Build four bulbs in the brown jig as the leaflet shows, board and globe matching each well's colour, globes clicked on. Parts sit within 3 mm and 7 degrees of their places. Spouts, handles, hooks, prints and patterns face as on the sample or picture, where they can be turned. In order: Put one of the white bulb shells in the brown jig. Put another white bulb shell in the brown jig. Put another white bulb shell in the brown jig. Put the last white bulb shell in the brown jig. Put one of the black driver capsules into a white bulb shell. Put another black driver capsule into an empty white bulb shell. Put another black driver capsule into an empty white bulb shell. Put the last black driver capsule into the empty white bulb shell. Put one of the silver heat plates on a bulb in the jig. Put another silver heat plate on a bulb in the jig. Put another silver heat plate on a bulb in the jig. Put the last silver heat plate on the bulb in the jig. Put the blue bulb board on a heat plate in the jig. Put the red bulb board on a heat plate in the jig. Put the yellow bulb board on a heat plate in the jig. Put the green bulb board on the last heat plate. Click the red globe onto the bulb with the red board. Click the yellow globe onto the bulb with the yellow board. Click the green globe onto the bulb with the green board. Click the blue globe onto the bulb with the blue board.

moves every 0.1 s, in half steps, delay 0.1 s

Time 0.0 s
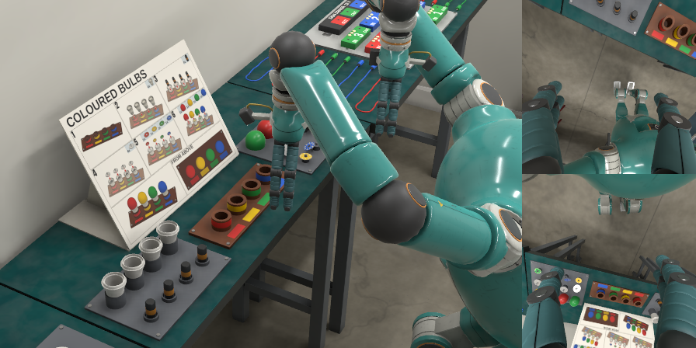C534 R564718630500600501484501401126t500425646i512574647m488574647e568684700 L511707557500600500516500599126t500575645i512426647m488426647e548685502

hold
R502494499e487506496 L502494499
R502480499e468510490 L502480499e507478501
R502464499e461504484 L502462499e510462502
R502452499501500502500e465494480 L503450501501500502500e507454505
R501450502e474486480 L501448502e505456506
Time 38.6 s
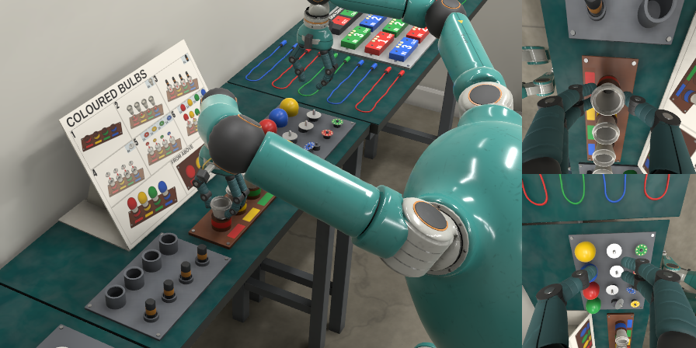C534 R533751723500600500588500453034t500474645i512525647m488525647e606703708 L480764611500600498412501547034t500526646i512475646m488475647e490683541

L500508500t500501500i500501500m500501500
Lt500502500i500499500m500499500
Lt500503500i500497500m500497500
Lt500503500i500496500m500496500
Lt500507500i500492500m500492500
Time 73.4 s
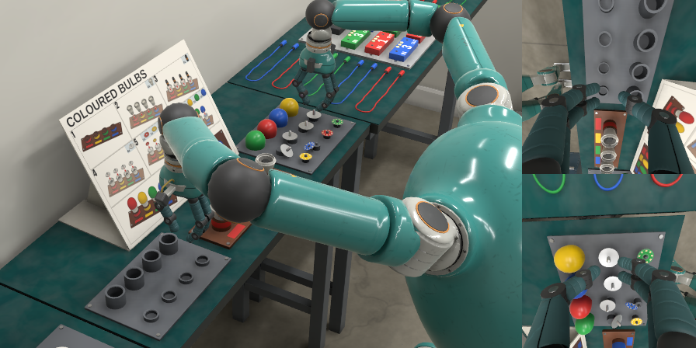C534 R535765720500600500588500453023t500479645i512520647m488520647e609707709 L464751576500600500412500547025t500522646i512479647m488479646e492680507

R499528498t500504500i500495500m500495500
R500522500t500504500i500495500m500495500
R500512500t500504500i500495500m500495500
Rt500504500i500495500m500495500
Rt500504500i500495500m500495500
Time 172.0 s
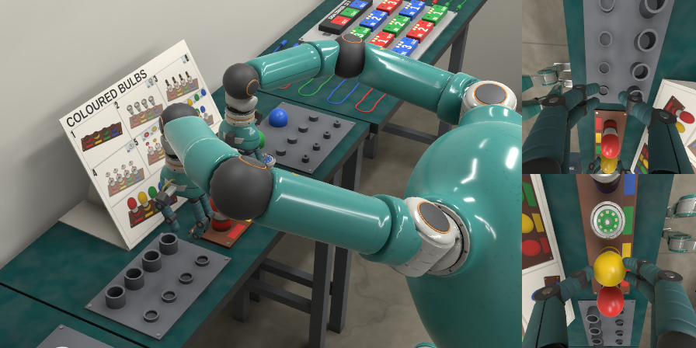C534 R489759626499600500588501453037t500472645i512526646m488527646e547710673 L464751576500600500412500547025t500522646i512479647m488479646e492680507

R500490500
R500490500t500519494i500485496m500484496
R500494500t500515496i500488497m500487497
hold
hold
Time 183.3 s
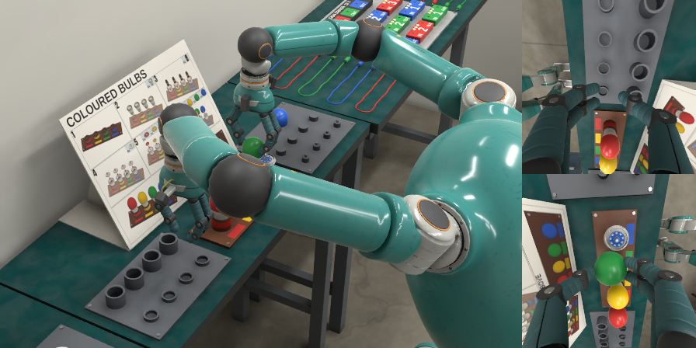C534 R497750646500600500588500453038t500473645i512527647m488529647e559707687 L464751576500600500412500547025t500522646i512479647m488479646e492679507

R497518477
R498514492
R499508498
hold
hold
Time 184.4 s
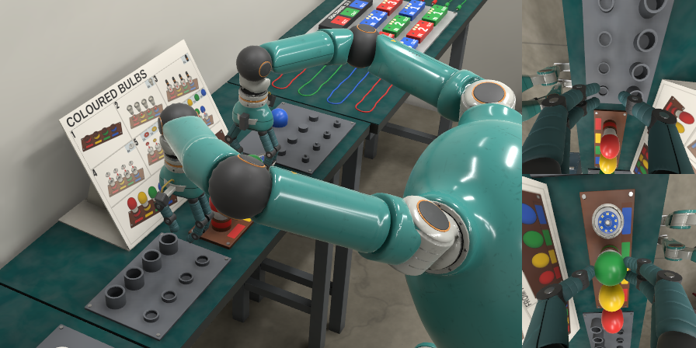C534 R496758640500600500588500453038t500473645i512527647m488529647e556710684 L464751576500600500412500547025t500522646i512479647m488479646e492679507

R500524500
R500530500
R500536500
R500534500
R500532500
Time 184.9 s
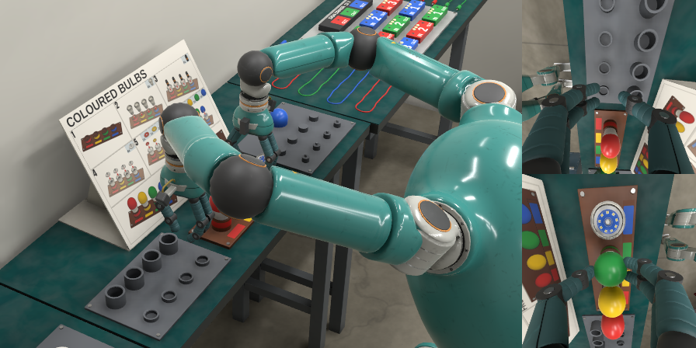C534 R496760640499600500588501452038t500473645i512527646m488529646e556711685 L464751575500600500412500547025t500522646i512479647m488479646e492679507

R500518500
R500504500
R500496500
R500492500
R500492500
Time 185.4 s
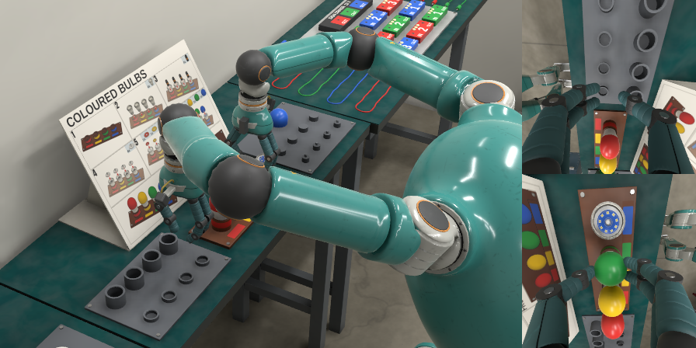C534 R496759640500600500588500453038t500473645i512527646m488529647e556711684 L464751576500600500412500547025t500522646i512479647m488479646e492679507

R500494500
hold
hold
hold
R500506500t500512497i500491498m500491498
R500510500t500499500i500499500m500499500
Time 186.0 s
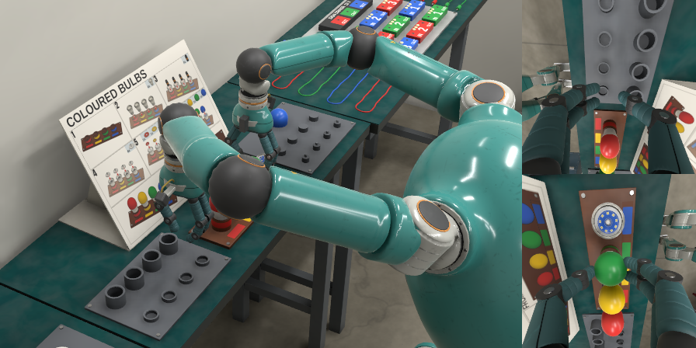C534 R496758640500600500588500453038t500473645i512527646m488529647e556710684 L464751576500600500412500547025t500522646i512479647m488479646e492679507

R500508500t500499500i500501500m500501500
Rt500498500i500503500m500503500
Rt500497500i500504500m500504500
Rt500491500i500508500m500508500
Rt500486500i500512500m500511500
Rm500508500
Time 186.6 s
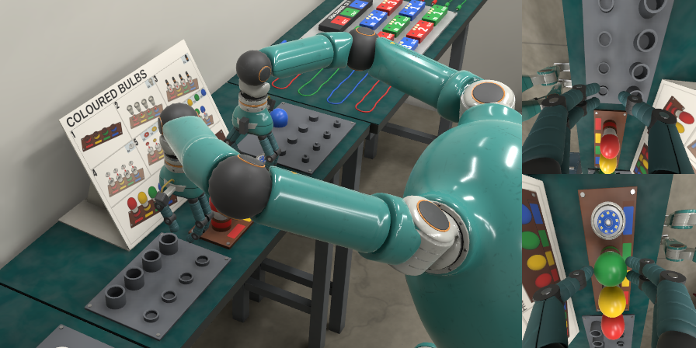C534 R496759640500600500588500453048t500468645i512532647m488534647e556711684 L464751576500600500412500547025t500522646i512479647m488479646e492679507

R502490499t500494500
R500472500t500498500
R500448500m500501500
R500428500e497456490
R504426516
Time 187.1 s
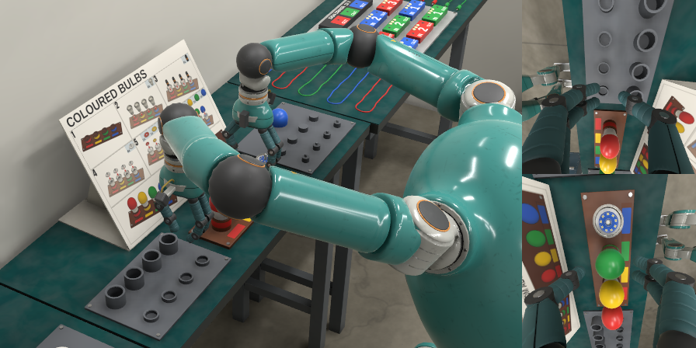C534 R496753640500600500588500453067t500457646i512542647m488542647e555708684 L464751576500600500412500547025t500522646i512479647m488479646e492679507

R511442544
R516468571
R520496588
R522512596
R522516596
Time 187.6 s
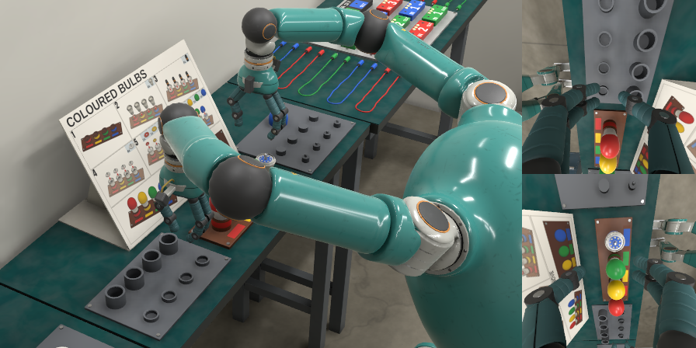C534 R499741654500600499588500452068t500457646i512542647m488542647e562702689 L464751576500600500412500547025t500522646i512479647m488479646e492680507

R522518596e550508537
R522522596e548504532
R522522596e546506528
R521524595e542508526
R521526595
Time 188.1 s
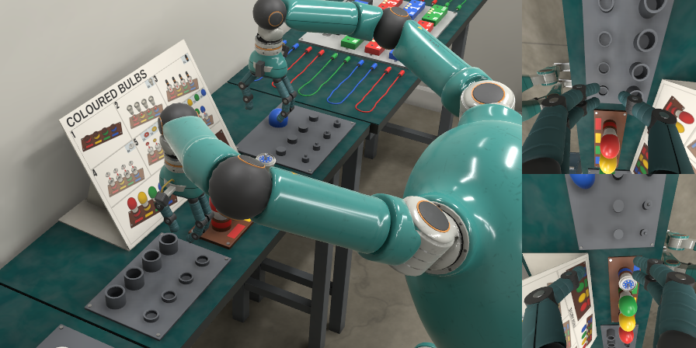C534 R505747682500600499588499453068t500457646i512542647m488542647e577705700 L464751576500600500412500547025t500522646i512479647m488479646e492680507

R521528595503500501500
R521530595
R523532594
R520536584
R516538575
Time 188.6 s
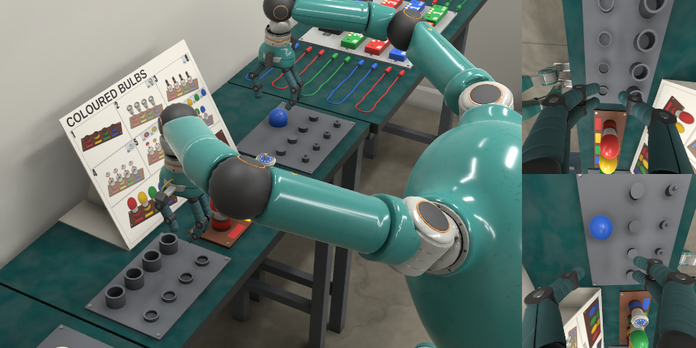C534 R510754705500600500588500453068t500457646i512542647m488542647e584708704 L464751576500600500412500547025t500522646i512479647m488479646e492680507

R510536551
R506530524
R502520508
R501510502
hold
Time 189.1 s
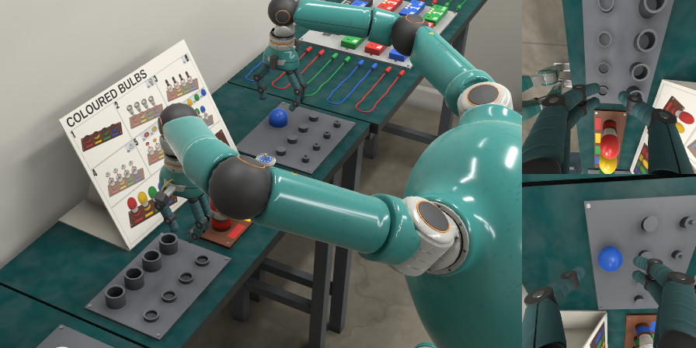C534 R513763717500600500588500453068t500457646i512542647m488542647e586712705 L464751576500600500412500547025t500522646i512479647m488479646e492680507

hold
hold
R499510498t500505500i500495500m500495500
R500524496
R500536496t500505500i500495500m500495500e501508502
R499538498t500505500i500495500m500495500
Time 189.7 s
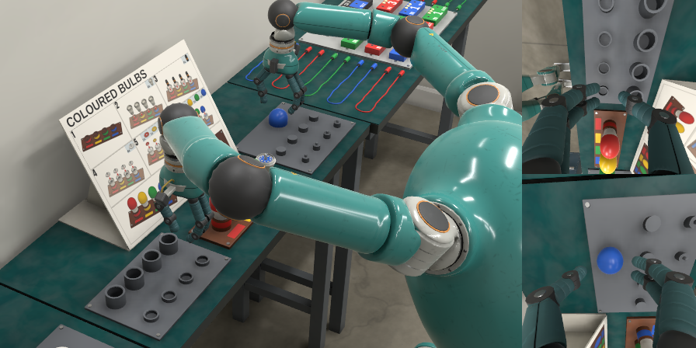C534 R513766717500600500588500453062t500460646i512539647m488539647e586713705 L464751576500600500412500547025t500522646i512479647m488479646e492680507

R500530500t500505500i500495500m500495500
R500522500t500505500i500495500m500495500
R500510500t500505500i500495500m500495500
Rt500505500i500495500m500495500
R500500500t500505500i500495500m500495500
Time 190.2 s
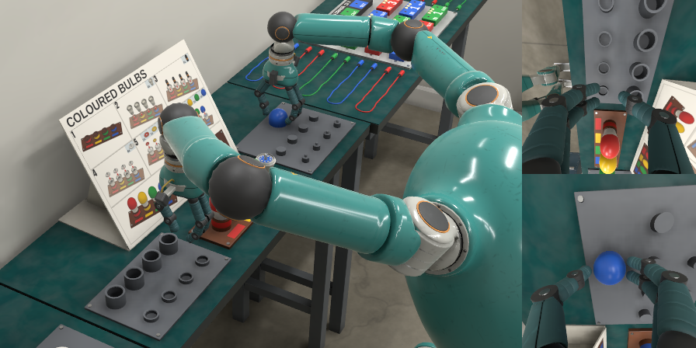C534 R513772717500600500588500453048t500467646i512532647m488532647e587715705 L464751576500600500412500547025t500522646i512479647m488479646e492680507

Rt500505500i500495500m500495500
Rt500501500i500495500m500498500
Rt500505499i500497499m500496499
R500498500t500514496i500491498m500490497
R500482500t500522493i500486496m500484496
R499464494t500523492i500484495m500483495
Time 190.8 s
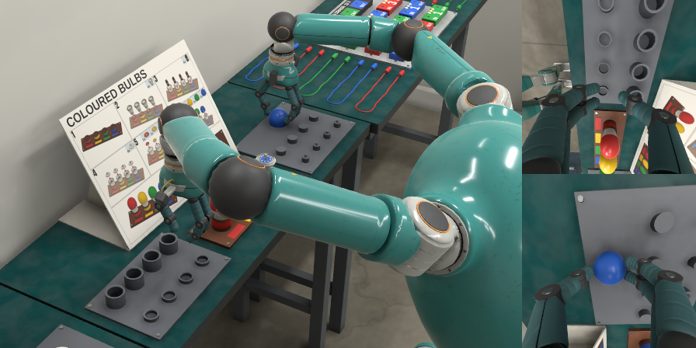C534 R513772717500600500588500453040t500471646i512528647m488528647e587715705 L464751576500600500412500547025t500522646i512479647m488479646e492680507

R494452467i500482495m500482495
R490450436
R488454414
R485460404e482478491
R483466401
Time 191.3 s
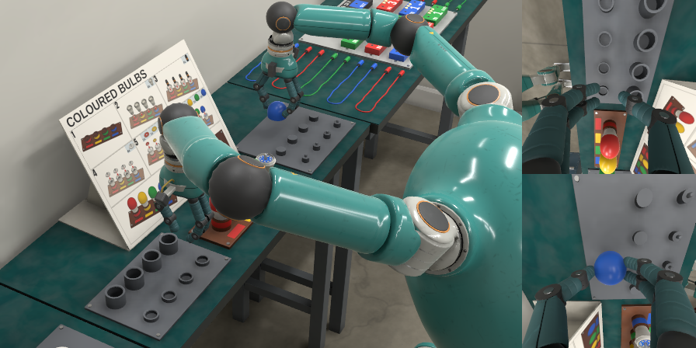C534 R511761705500600500588500453038t500472645i512528646m488528647e586711705 L464751576500600500412500547025t500522646i512479647m488479646e492680507

R485470400
R487474399
R485474400497500499500
R484476398
R484480398e455486474
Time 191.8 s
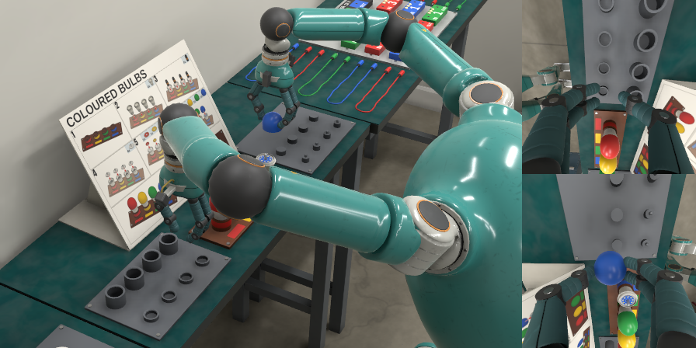C534 R508753678500600500588500453038t500472645i512528646m488528647e577708701 L464751576500600500412500547025t500522646i512479647m488479646e492679507

R485488404
R488498419
R492510445
R496516475
R499514494
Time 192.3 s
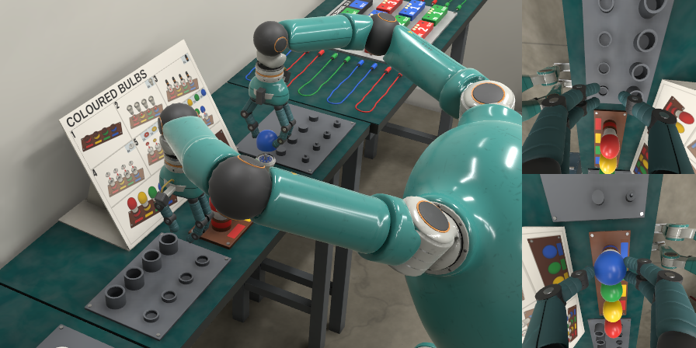C534 R504751655500600500588500453038t500472645i512528646m488528647e566707693 L464751576500600500412500547025t500522646i512479647m488479646e492679507

R499506498
hold
hold
hold
R498514501
R496528500
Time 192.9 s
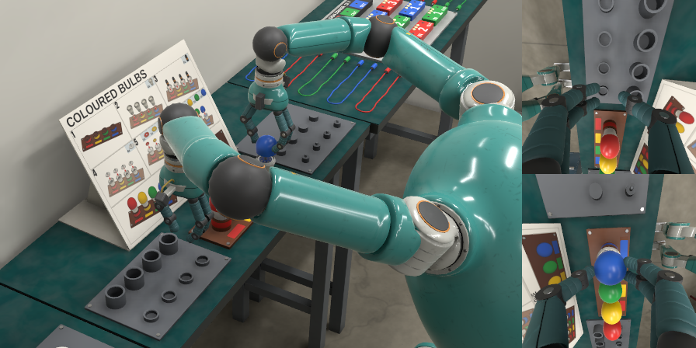C534 R504752654500600500588500453038t500472645i512528646m488528647e566708693 L464751576500600500412500547025t500522646i512479647m488479646e492679507

R497532499
R500526500
R500524500
R500524500
R500530500
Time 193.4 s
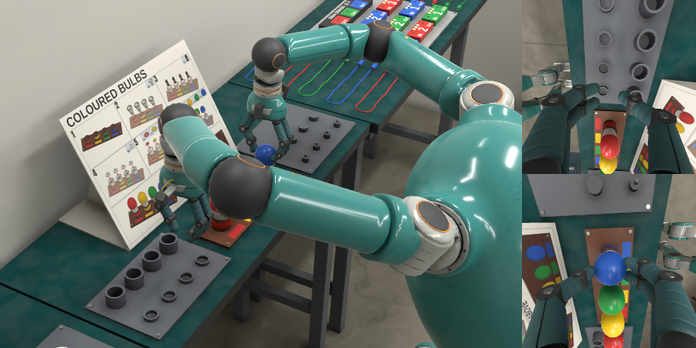C534 R504759654500600500588500453038t500473645i512528646m488528646e566711694 L464751576500600500412500547025t500522646i512479647m488479646e492679507

R501536502
R501538502
R501532502
R500518500
R498504501
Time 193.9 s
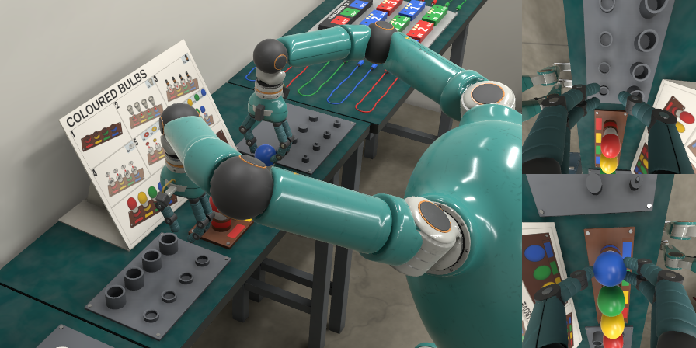C534 R504759654499600500588501453038t500472645i512527645m488527646e566712694 L464751575500600500412500547025t500522646i512479647m488479646e492679507

R498498501e499488498
R500492500e499488498
hold
R500494500
hold
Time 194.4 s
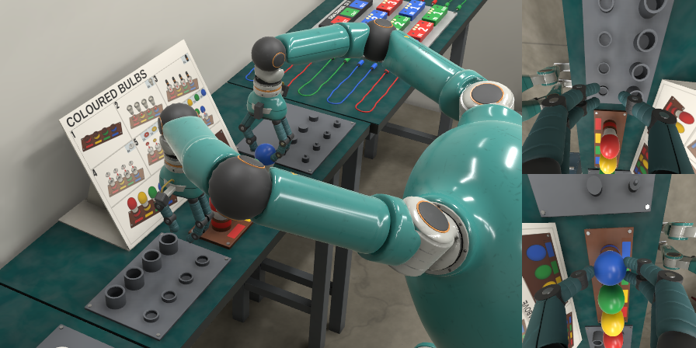C534 R504758654500600500588500453038t500472645i512527646m488528646e566710694 L464751576500600500412500547025t500522646i512479647m488479646e492680507

hold
hold
R500506500t500511497i500491498m500491498
R500512500t500499500i500499500m500499500
Rt500499500i500501500m500501500
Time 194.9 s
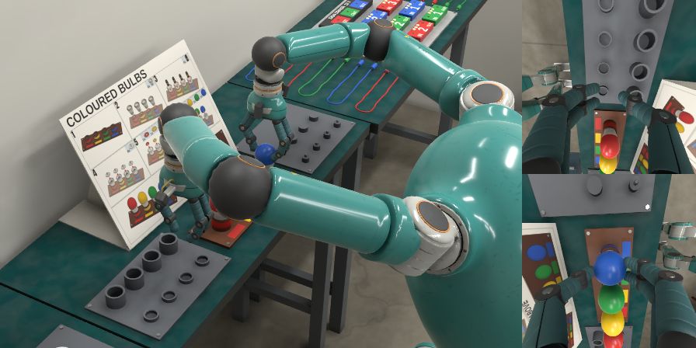C534 R504759654500600500588500453039t500472645i512528646m488528646e566710694 L464751576500600500412500547025t500522646i512479647m488479646e492679507

Rt500498500i500503500m500503500
Rt500497500i500504500m500504500
Rt500492500i500508500m500508500
Rt500491500i500508500
Rt500494500
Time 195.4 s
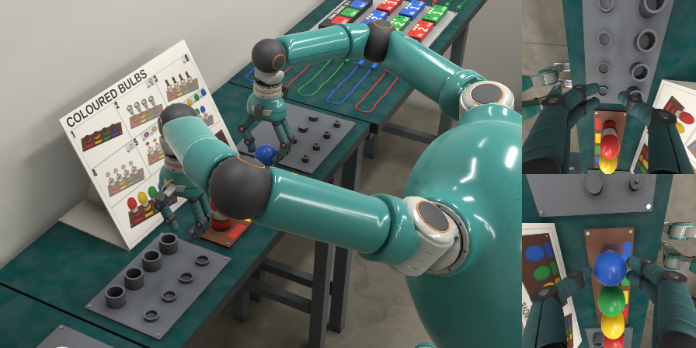C534 R504759654500600500588500453052t500465645i512534646m488534646e566711694 L464751576500600500412500547025t500522646i512479647m488479646e492680507

Rm500503500
R500492500
R500474500
R501450502
R502428504
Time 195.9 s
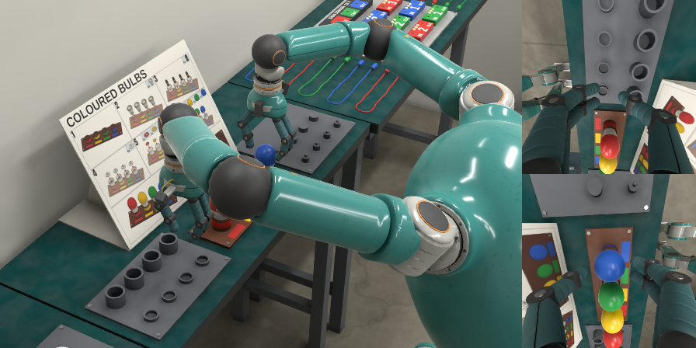C534 R504756654500600500588500453059t500461645i512538646m488538646e566710694 L464751576500600500412500547025t500522646i512479647m488479646e492679507

R515426517
R539438541
R553464556e559478533
R555488559
R545506549
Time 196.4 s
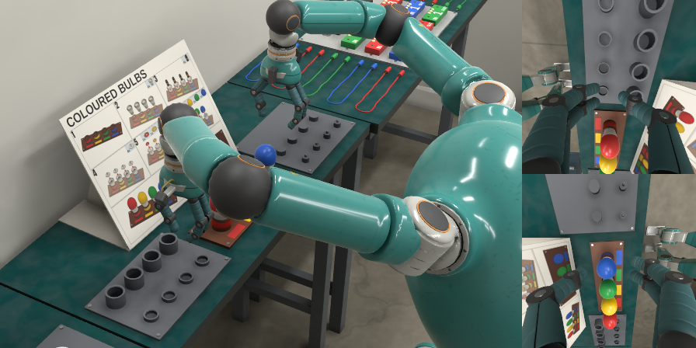C534 R512741663500600500588500453060t500461645i512538646m488538646e573702697 L464751576500600500412500547025t500522646i512479647m488479646e492679507

R528516528
R514514513
hold
R500502500
hold
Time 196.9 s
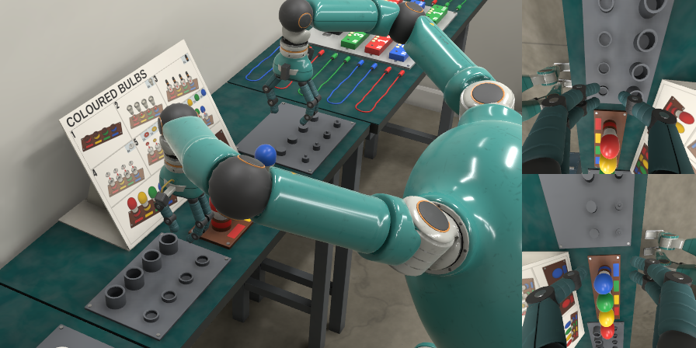C534 R518743669500600500588500453060t500461645i512538646m488538646e582703702 L464751576500600500412500547025t500522646i512479647m488479646e492679507

hold
hold
hold
hold
hold
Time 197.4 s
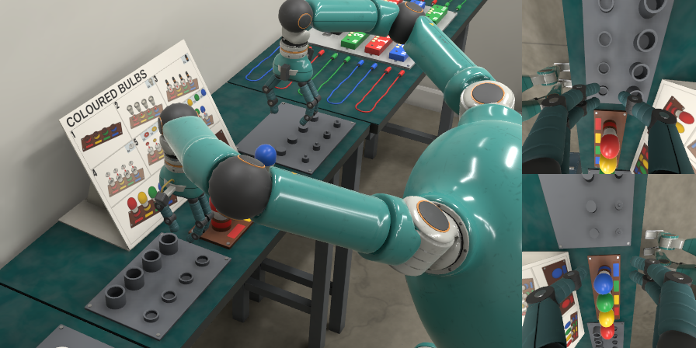C534 R517743669500600500588500453060t500461645i512538646m488538646e582703702 L464751576500600500412500547025t500522646i512479647m488479646e492679507

hold
hold
hold
hold
hold
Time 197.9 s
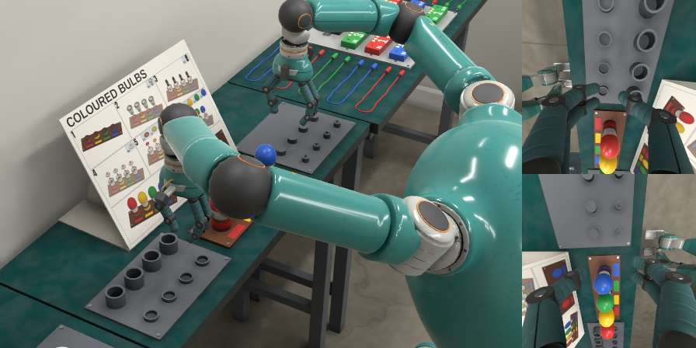C534 R517743669500600500588500453060t500461645i512538646m488538646e582703702 L464751576500600500412500547025t500522646i512479647m488479646e492679507

done
